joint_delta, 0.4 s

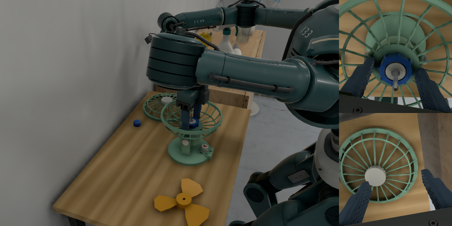R joints 85 17 -88 63 -94 88 -142, 574 -97 117, 0 0 -100, 14 -99 0, 74. L joints 109 39 -118 122 -85 69 -105, 367 138 122, 0 0 -100, -7 -100 0, 62. Torso joints 369. Base. Camera 93 811 633, 38 -74 -56, -88 -47 1

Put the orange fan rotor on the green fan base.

R500500500501500500500500 L527507524502538529485508 B500500500
